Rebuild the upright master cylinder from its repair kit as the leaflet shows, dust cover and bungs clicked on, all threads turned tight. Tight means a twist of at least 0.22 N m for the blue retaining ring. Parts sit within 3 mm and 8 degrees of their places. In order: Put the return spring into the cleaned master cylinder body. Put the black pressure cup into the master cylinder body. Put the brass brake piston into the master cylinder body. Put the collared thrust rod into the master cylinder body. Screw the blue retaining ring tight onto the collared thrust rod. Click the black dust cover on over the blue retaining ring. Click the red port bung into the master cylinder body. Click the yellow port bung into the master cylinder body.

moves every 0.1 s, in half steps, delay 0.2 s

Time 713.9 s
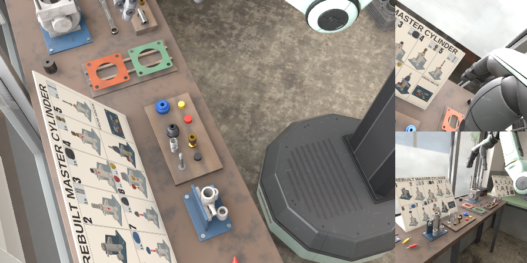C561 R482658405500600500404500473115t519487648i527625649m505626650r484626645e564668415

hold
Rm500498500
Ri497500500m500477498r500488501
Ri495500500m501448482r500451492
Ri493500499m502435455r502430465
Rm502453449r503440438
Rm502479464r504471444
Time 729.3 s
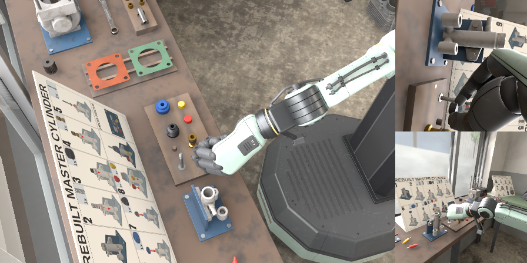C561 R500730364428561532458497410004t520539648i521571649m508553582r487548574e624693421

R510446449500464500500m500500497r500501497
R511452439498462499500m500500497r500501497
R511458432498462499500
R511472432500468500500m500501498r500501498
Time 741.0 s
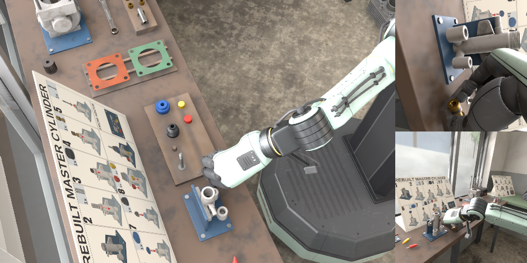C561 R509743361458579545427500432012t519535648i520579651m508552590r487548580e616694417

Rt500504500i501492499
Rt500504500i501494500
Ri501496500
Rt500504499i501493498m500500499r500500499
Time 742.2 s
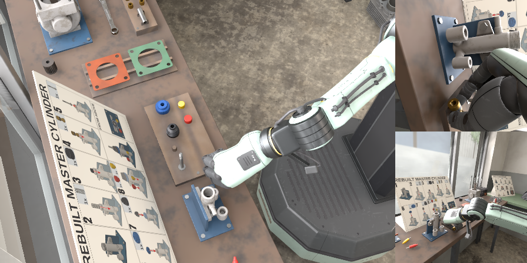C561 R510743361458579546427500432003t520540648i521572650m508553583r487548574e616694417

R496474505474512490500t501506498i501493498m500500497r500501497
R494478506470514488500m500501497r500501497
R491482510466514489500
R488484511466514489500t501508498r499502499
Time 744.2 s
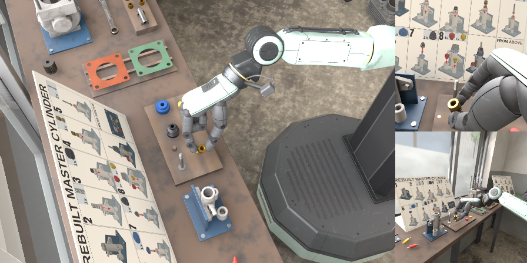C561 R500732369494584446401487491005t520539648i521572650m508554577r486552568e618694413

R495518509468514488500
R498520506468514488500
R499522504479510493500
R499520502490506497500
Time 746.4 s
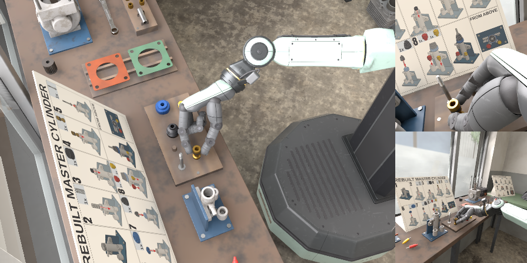C561 R498740371492561421400500510007t520537648i521573650m508554577r486552568e617694412

Rt500493500i499507499m500499506r500498505
Rt500495500m500500506r500499506
Rm500497506r500499506
R499496502m500498505r501499506
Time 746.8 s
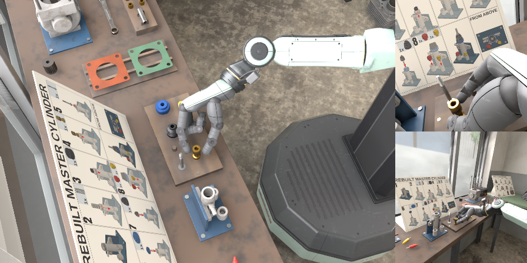C561 R498740371492561421400500510015t519532648i521579650m508553580r486550571e617694412

R501484504m500499505r501498505
R501476509502496501500m500500503
R502478507510490509500m500501502
R499482504515486518500m500501502r500500501
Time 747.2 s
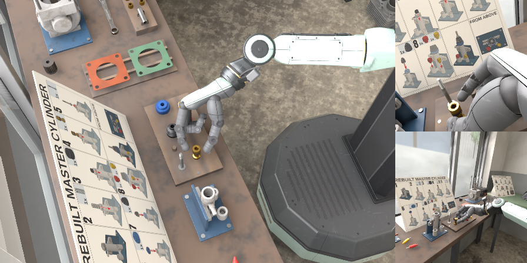C561 R498737372493561421400500509016t519531648i520581650m508551587r487549579e617694412

R500488500519482521500
R500488500520480523500m500501502
R501488498522480524500
R501490496522480522500
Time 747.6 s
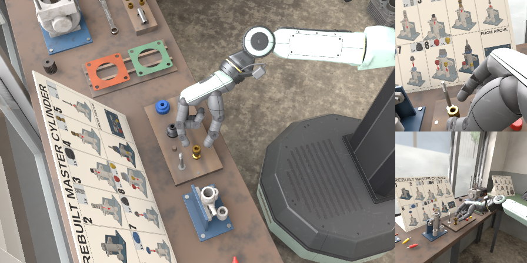C561 R498734373493570429401486497017t519531648i520581650m508552589r487548580e617694412

R501490496522480522500
R501488496520480523500
R501490496520480523500
R501492496522480524500
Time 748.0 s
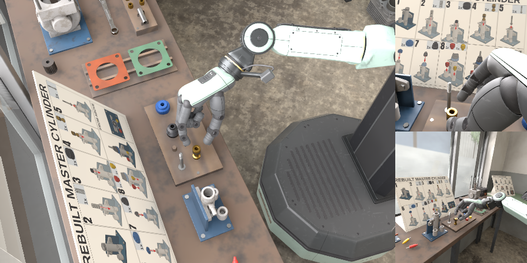C561 R498732373489580440407471478017t519531648i520581650m508552590r487548580e616694412

R501490496522482524500
R503490497520482523500
R503492497520480521500
R504492495522480522500
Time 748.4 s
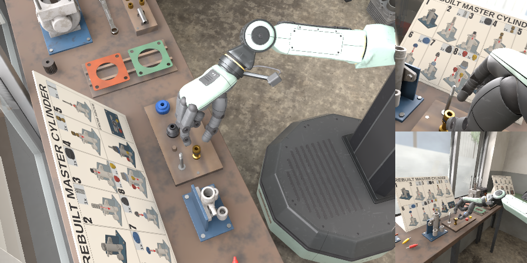C561 R498730373482586452418460459017t519531648i520581650m508552590r487548580e616694412

R504492495522480524500
R503494497520480523500
R503494497520480521500
R504492495522480522500
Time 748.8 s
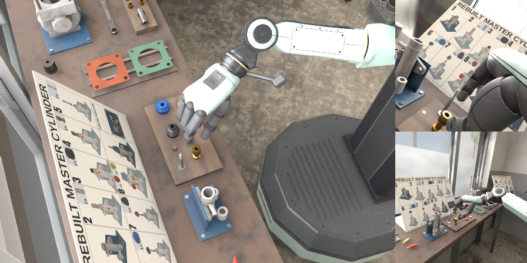C561 R498729372471589465435455438017t519531648i520581650m508552590r487548580e617694413

R504494495522480524500
R506494496520480523500
R506494496520480521500
R506494496522480522500
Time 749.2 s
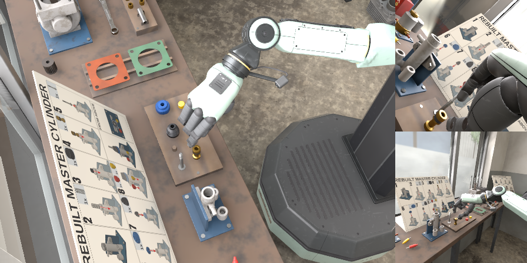C561 R499727372461589474452457424017t519531648i520581650m508552590r487548580e617694413

R506496496520480523500
R506496494520480523500
R506496494522482522500
R506496494522482522500
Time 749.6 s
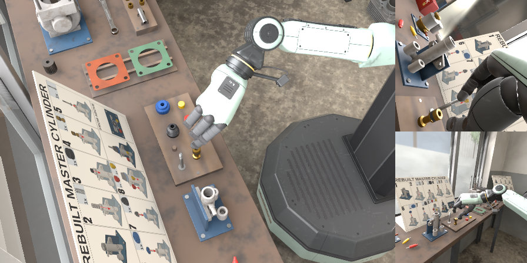C561 R499726371449584482472464411017t519531648i520581650m508552590r487548580e618694413

R506498494520480523500
R506502494520480523500
R506508494522480524500
R504510495522480522500
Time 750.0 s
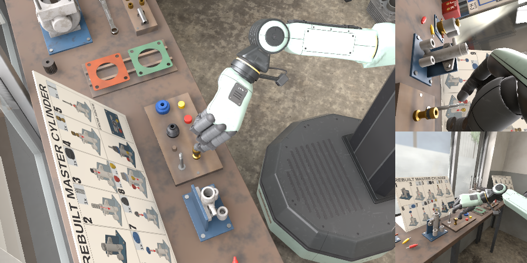C561 R500725370436575488493478403017t519531648i520581650m508552590r487548580e621694413

R503512499519484519500
R502510501514488515500
R500506500506492508500
hold
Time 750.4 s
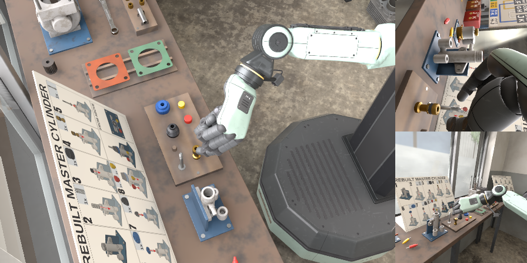C561 R501727369426567489508493401017t519531648i520581650m508552590r487548580e622693414

hold
hold
R498512499
R494526500
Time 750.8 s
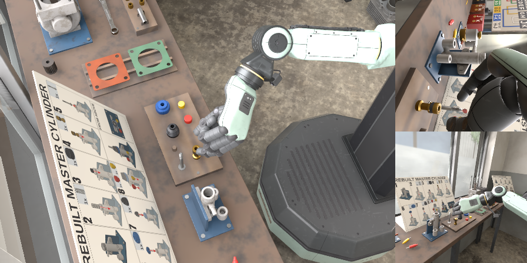C561 R501727369426566488510493401017t519531648i520581650m508552590r487548580e622693414

R492536499
R494538500t500501500
R498528499t500503500i500497500
R500518500i500498500m500500499r500500499
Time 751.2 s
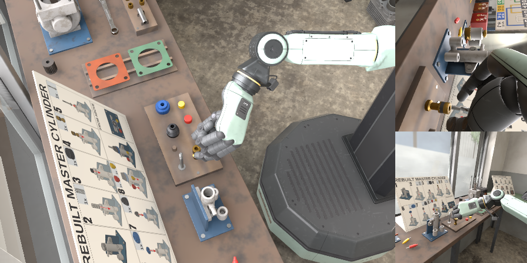C561 R499733369426566488509493401017t519531648i520581650m508552590r487548580e621694414

R500510500t500500501i500501500m499500500r499500500
R500504500t500502500i500499500r499500500
Rt500504500i500497500r500500501
Rt500506500
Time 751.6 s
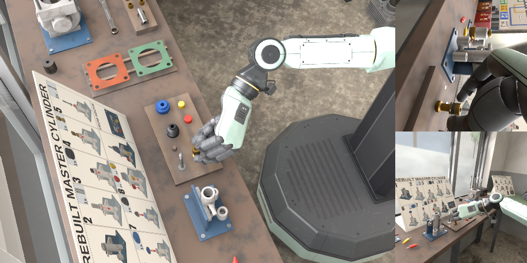C561 R499737369426566488509493401015t519533649i520580650m508553589r486548579e620694414

Ri500497500
Rt500504500i500497500
Rt500505500i500497501
Rt500505500i500496501
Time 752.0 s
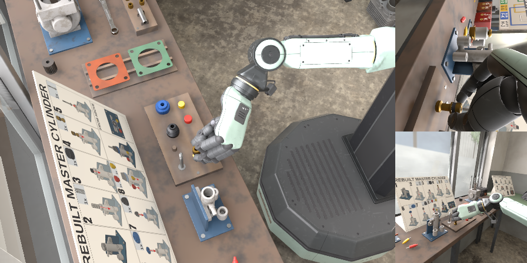C561 R499737369426566489509493401008t519538649i521577650m507552589r487548580e621694414

Rt500501500i500499500
Rt501505498i501494498m500500499r500500498
Rt501511496i502488496m501500496r500500496
Rt502516495i503486495
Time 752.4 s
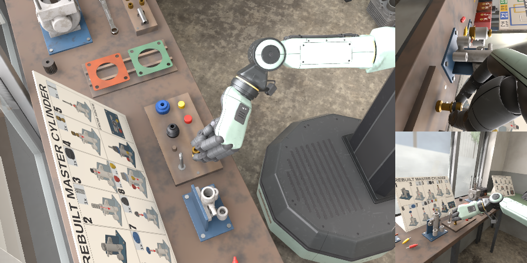C561 R499737369426566489509493401005t519540649i521575651m507553589r487548580e621694414

Ri502487495m500500496r500500496
Rt502516495i502486495m500500496r500500497
Rm500500496r500500497
Rm500500496r500500497
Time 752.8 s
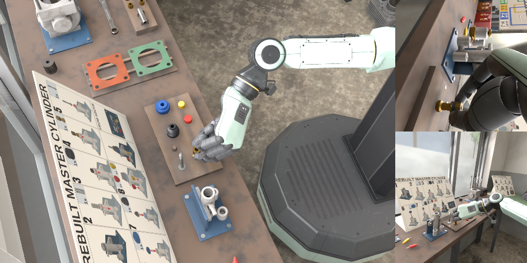C561 R499737369426566489509493401003t519541649i522573649m508553585r487549575e621694414

hold
R500496500m500500496r500501497
R501480498
R502458494m500500497r500501497
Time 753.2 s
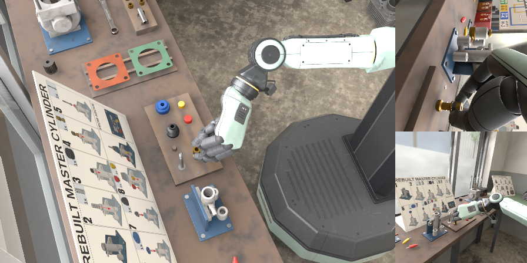C561 R499737369426566489509493401003t519541649i521573649m508553581r487549572e621694414

R504432480m500501497
R508412463r500501498
R510412442
R513422426
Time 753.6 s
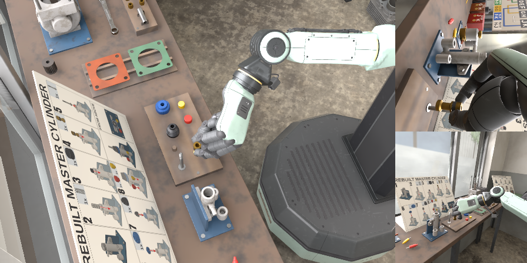C561 R500725366426566489509493401003t519541649i521573649m508553576r487550569e621694414

R517434413500500500500r500501499
R519446409
R517466415
R514486429
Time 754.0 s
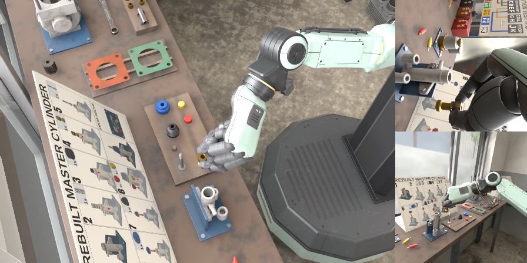C561 R503709349426566490509494401003t519541649i521573649m508554575r487551568e617694415

R510506457
R504518482
R501514496
hold
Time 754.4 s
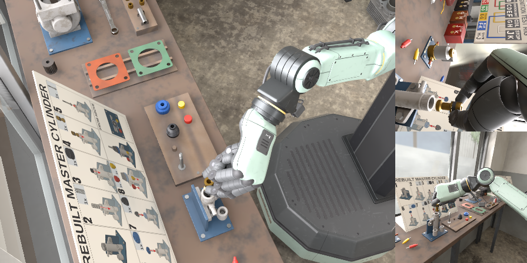C561 R505707336426566490509494401003t519541649i521573649m508554575r487551567e612694413

hold
R499504502501500498500
R499508502
R500510500501500498500
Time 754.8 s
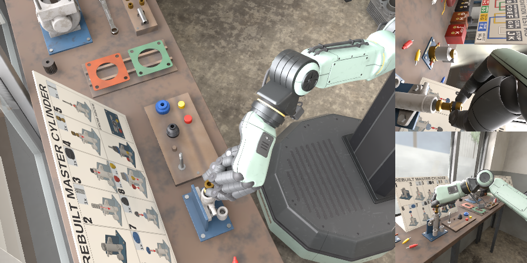C561 R505708336426566489509494401003t519541649i521573649m508554575r487551567e613694414

R500512500
R500516500
R500524500
R500524500
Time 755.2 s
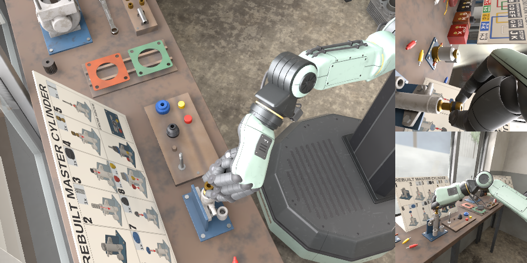C561 R505711336427567489509494401003t520542649i521573649m508554575r487551567e613694414

R500518500
R500508500
hold
R502500501
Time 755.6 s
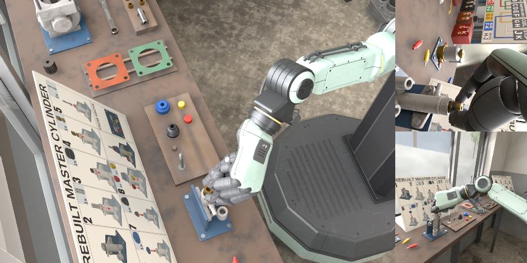C561 R505716336427567489509494401003t520542649i521573649m508554575r487551567e613694414

hold
Rt502512496i501490497
Rt501504499i501497499
R500498500t500499500i500501500
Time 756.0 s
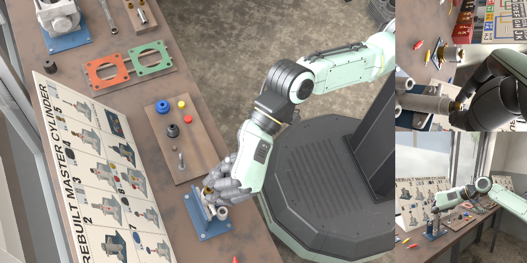C561 R505716336427567489509494401003t520541649i521573649m508554575r487551567e614694414

hold
Rt500499500
Rt500499500i500501500
Rt500497500i500503500
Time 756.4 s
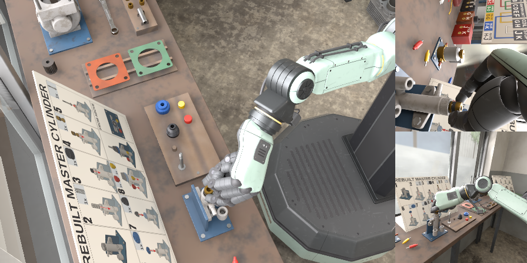C561 R505716336427567489509494401006t520540649i521575650m508554575r487551567e614694414

Rt500496500i500504500
R502496501t500497500i499500500m500500502r500498504
R508486502t500499500m500498508r500497507
R512480508i500498500m500499510r500498509
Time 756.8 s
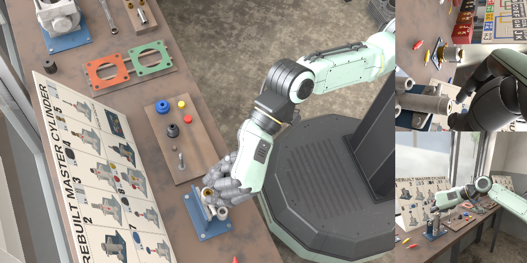C561 R505715336427567489509494401011t520536649i521578650m508554575r487551567e614694414

R510486526498500499500m500499508r500499507
R505500550m500500506r500500505
R494516570496500501500m500500503r500500503
R487536580496500501500m500500503r500500502
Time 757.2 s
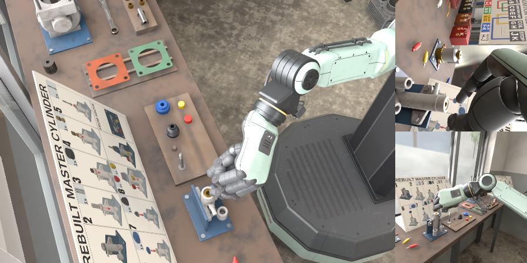C561 R508712340427567489509493401009t520536649i521577650m508552585r487548577e616694415

R479548577496500501500
R474554567496502501500
R467558550497502501500
R464554533
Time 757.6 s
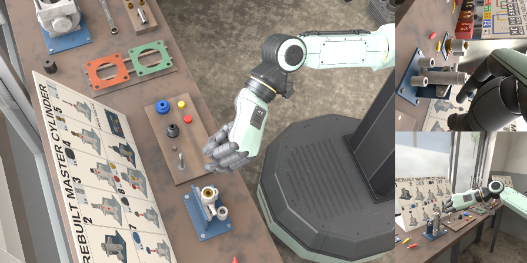C561 R504721357427566485510489401009t520536649i521577650m508552589r487548579e622693416

R470538516500502500500
R482522505
R494508500500500500500
R500500500
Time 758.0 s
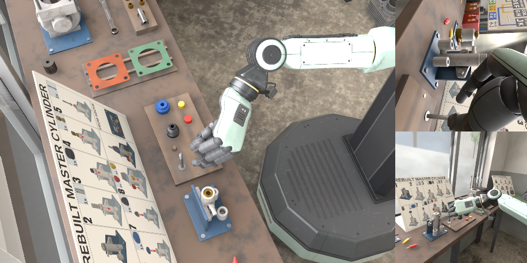C561 R497731363426566485509488401009t520536649i521577650m508552589r487548579e618694414

hold
hold
R490510499
R480522498
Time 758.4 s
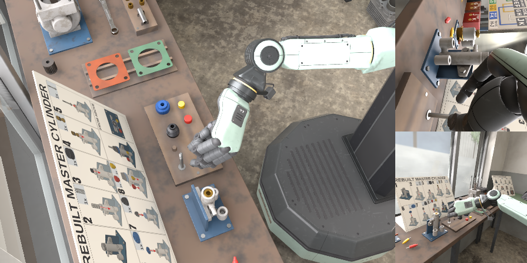C561 R497731363426566485509488401009t520536649i521577650m508552589r487548579e618694414

R473528498
R473528498t500502500
R480522498t500503500i500497501
R488512498t500505500
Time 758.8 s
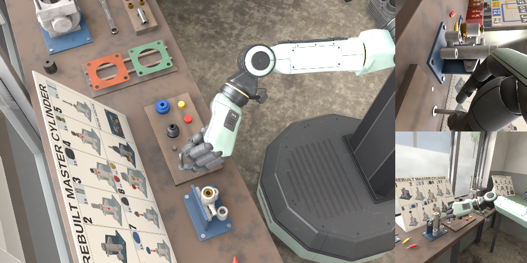C561 R493736362426566485509488401009t520536649i521577650m508552589r487548579e614694413

R496506501t500505500i500496500
Rt500505500i501494500
R500502500t500504500i501493500
Rt500504500
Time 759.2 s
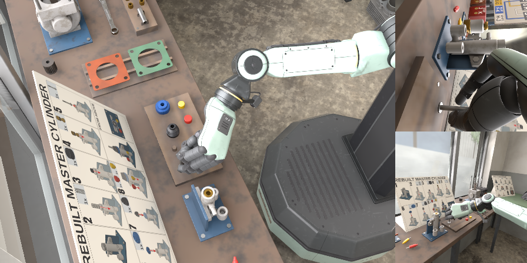C561 R490739362426566485509488401002t520541649i521573650m508552589r487548579e611694413

Rt500505500i501493500
Rt500502499i500496499
Rt500505498i501493497m500500499r500500499
Rt501509496i502489495m500500496r500500496
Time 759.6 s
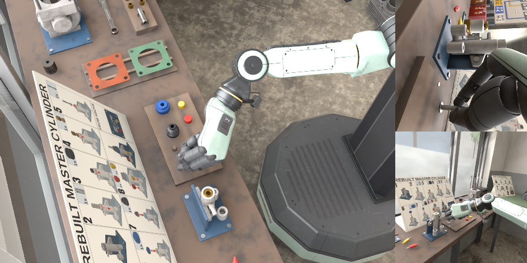C561 R490739362426566485509488401000t520544649i522568652m508552589r487548579e611694413

Rt502512496
Rt502512496i502490496m500500496r500500496
R500496500t501511497m500500496r500500497
R500478500m500500496r500500497
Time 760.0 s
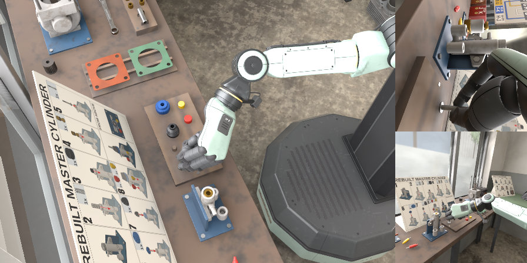C561 R490739362426566485509488401000t520545648i522567650m508552585r487548576e611694413

R503458499m500500496r500501497
R508430488
R514408475i501489497m500500496r500501497
R524406457
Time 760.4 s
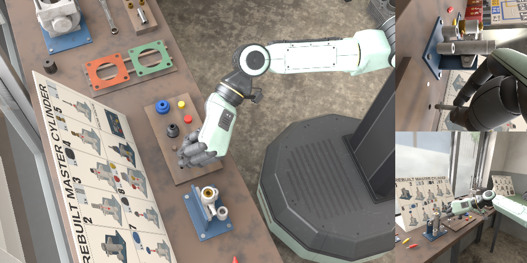C561 R491729361426566485509488401000t519545648i522567650m508552580r487549572e612694413

R532414441m500501497r500501497
R538426428
R541442423
R542464429t502510497m500501499r500501499
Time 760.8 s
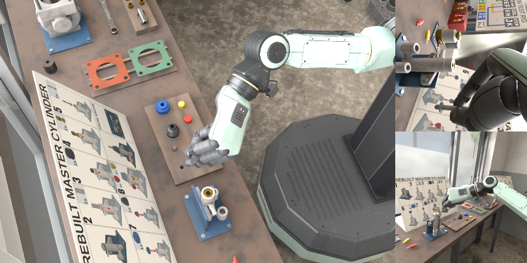C561 R498710349426566486509488401000t519545648i522567651m508553577r487550568e613694413

R534484440
R520504462
R509516484
R503514497
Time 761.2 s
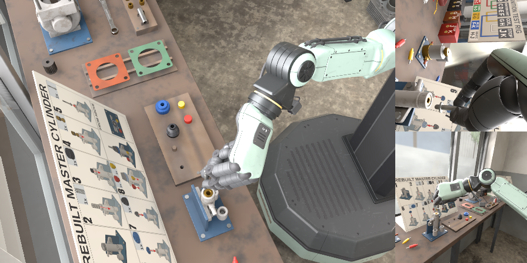C561 R505706336426566486509488401000t520545648i522567651m508554576r487551568e613694414

hold
hold
hold
R500504500502500501500
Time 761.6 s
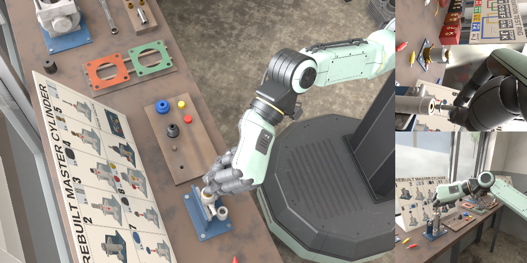C561 R505708335426566485509488401000t520545648i522567651m508554576r487551568e614694414

R500506500503500503500
R502506501
R502506501
R500508500
R500508500
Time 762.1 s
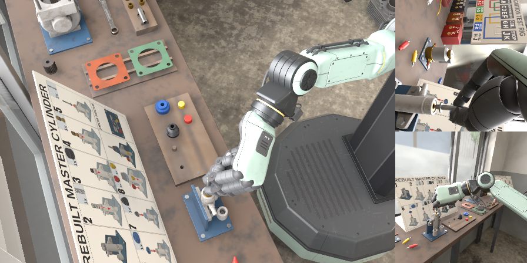C561 R505709335425565486509489401000t520545648i522567651m508554576r487551568e614694414

hold
hold
R500500500
hold
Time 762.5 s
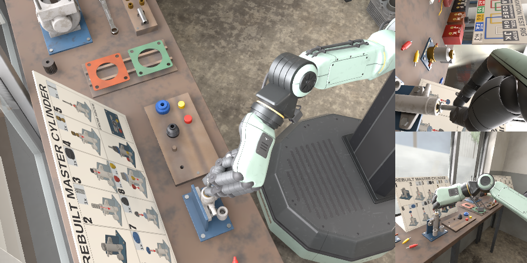C561 R505710335425565486509489401000t520545648i522567651m508554576r487551568e614694415

hold
R500506500
R500510500t501508498i501491497
Rt500503499i500497499
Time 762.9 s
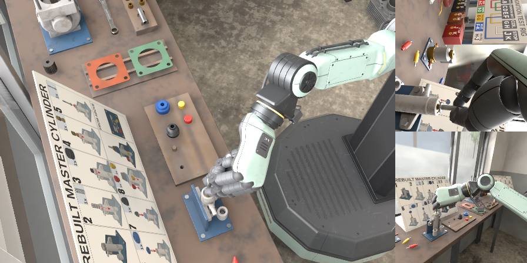C561 R505710335425565486509489401000t520545648i522567651m508554576r487551568e614694415

R502502501t500499500i500501500
hold
Rt500499500i500501500
Ri500501500
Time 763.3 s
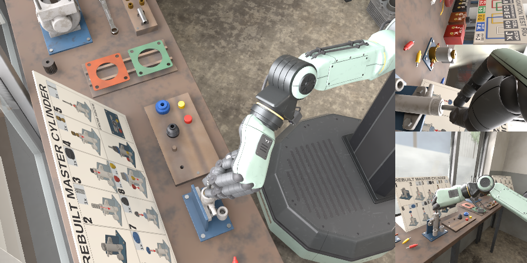C561 R506712335425565486509489401000t519543649i522568651m508554576r487551568e615694415

Rt501497500i500503500
Rt500494500i499507500m500499503r500499503
R504496501t500498500i499502500m500499506r500498505
R518488504t500497500i500503499m500499505r500499506
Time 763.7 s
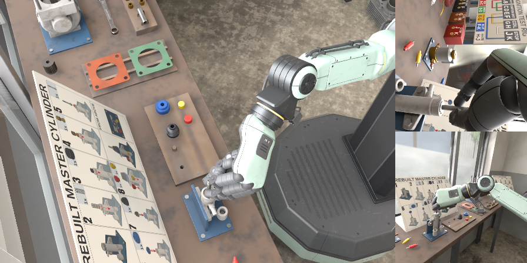C561 R506712335425565486509489401001t520542649i522570651m508554576r487551568e615694415

R531482514t500495500i499504499m499499509r500499507
R531480541500496500500t500491500i499508499r500499506
R521486566502490501500t500489500i498510500m500500506r500499505
R499498575502488501500t500489500i499511500
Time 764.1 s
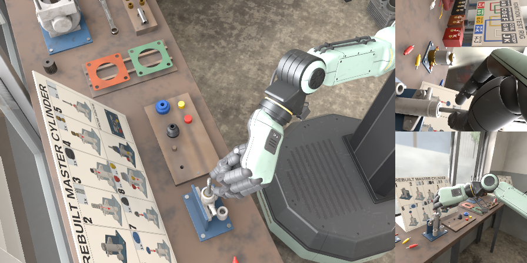C561 R510709338425565486510489401008t519536649i521575650m508552585r487549576e618694417

R481510578502488501500t500491500i499509500m500500502
R471516577501486503500t500496500r500500501
R465518577503486503500
R460522580504486501500
